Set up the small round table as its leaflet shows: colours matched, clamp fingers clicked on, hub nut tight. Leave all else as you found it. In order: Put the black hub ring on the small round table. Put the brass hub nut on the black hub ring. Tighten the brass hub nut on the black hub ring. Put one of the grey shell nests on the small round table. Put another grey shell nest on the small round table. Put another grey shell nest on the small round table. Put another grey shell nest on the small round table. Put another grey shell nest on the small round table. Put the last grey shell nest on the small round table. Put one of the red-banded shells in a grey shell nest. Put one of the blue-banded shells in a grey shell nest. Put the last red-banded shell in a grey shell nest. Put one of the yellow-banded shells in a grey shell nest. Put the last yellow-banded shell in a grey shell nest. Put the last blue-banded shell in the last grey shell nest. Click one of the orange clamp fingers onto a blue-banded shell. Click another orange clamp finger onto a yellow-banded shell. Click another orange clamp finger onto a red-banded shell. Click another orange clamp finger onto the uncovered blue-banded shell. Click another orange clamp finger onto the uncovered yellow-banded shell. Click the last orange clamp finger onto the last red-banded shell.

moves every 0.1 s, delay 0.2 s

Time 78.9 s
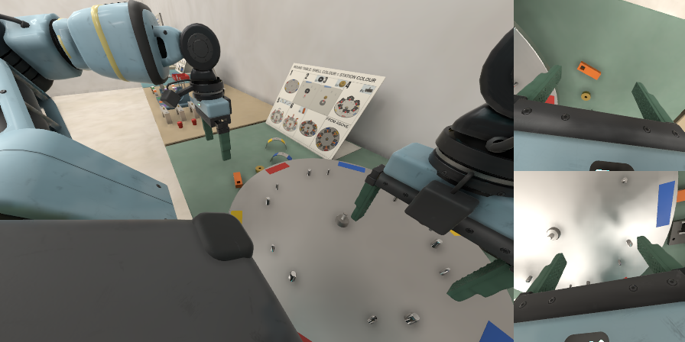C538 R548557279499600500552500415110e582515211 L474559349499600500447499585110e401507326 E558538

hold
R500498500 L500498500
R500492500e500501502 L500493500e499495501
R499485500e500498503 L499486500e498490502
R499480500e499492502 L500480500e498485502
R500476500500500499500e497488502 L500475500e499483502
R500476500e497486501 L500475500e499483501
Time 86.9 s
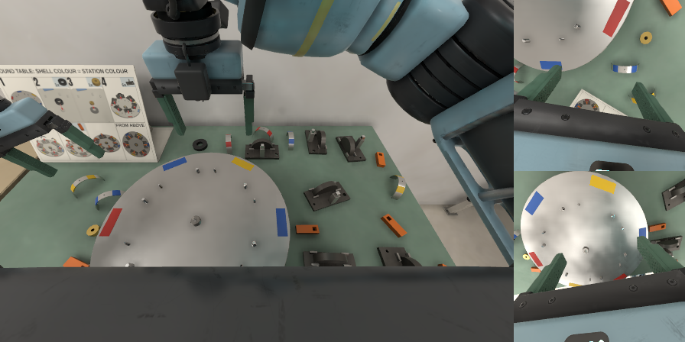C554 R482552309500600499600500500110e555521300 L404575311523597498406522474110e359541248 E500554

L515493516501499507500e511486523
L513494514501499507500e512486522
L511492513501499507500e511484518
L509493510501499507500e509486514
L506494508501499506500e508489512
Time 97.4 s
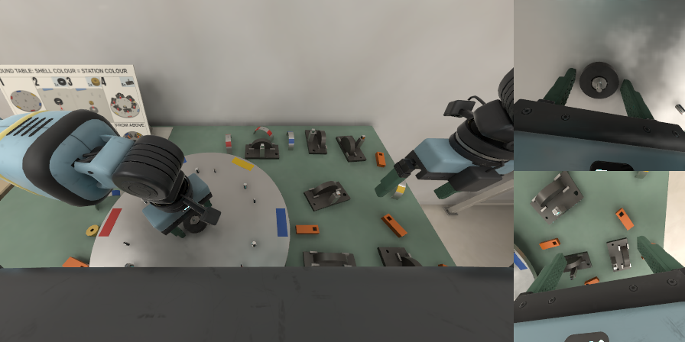C554 R578577291500600500600500496110e641537250 L463602285500600500433500426070e387539285 E500554

L479485515500498500500
L471490522500498500500
L464495526500497500500e476497475
L459498527500497500500e475497472
L456499524500497500500
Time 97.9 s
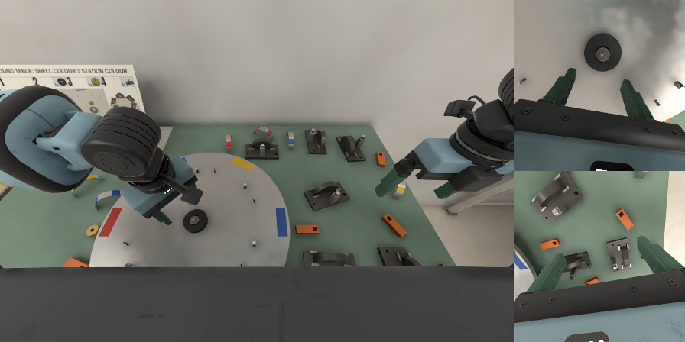C554 R578577291500600500600500496110e641537250 L453595293500600500435500424070e377536276 E500554

L454500520500497501500
L452501513500497501500
L451501506500497500500
L451501497501496500500
L452502489501496501500
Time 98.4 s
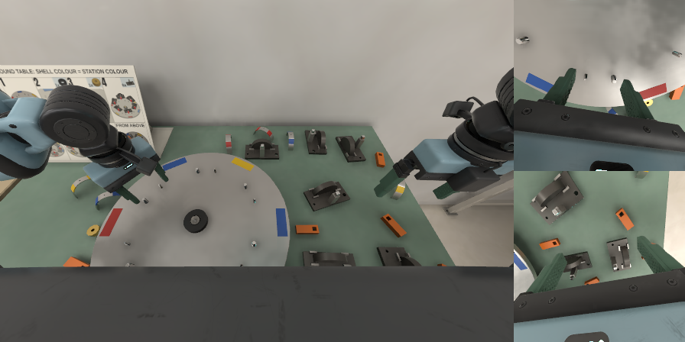C554 R578578291500600500600500496110e641537250 L428596304500600499439499420070e364538258 E500554

L454504482500497501500
L456506477500497500500
L459510474500497500500
L463513474500498501500
L470519476500498501500
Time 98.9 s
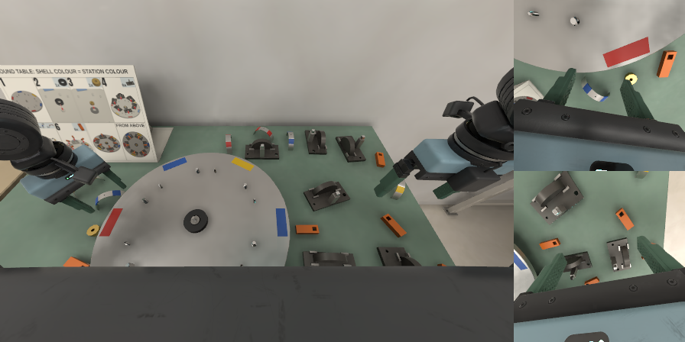C554 R578578291500600500600500496110e641537250 L403598295500600500445500417070e355541232 E500554

L477523480500498500500
L484520487
L491514493
L496508497
hold
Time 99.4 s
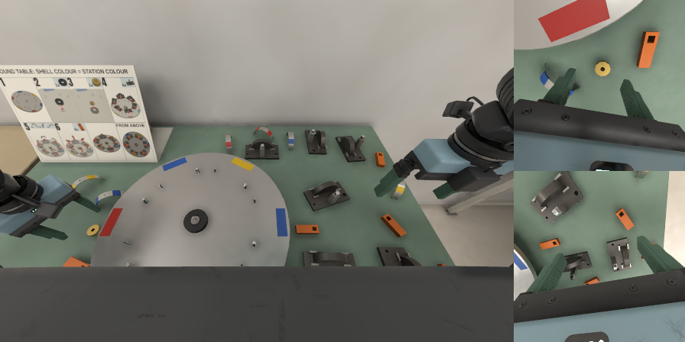C554 R578578292500600500600500496110e641537250 L389608285500600500447500415070e354542217 E500554

hold
hold
L501503500500500500476
L501507500
L501512500
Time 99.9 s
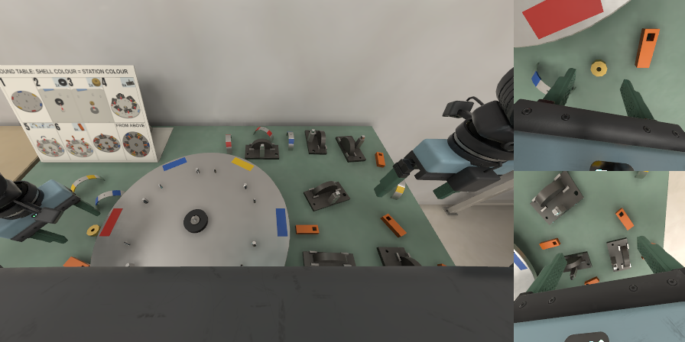C554 R578578291500600500600500496110e641537250 L389610284500600500447500415060e354542217 E500554

L501516500499501500500
L501518500
L500518500
L500514500
L500509500
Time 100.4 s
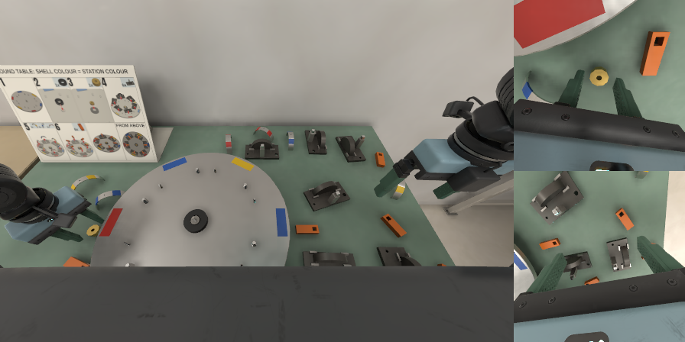C554 R578578291500600500600500496110e641537250 L389618284500600499446499416046e354543220 E500554

hold
L500501500
hold
hold
L500500500500500500460
L500500500500500500460
